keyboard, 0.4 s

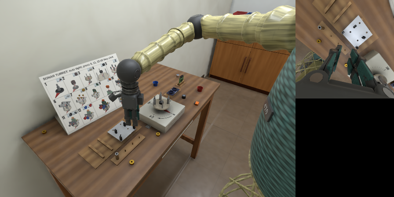R -66 512 545, 1 100 0, 14 0 99, 28. Base. Camera 648, 0 59 81, 100 0 0

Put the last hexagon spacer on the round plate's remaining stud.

> a46 f32 s79
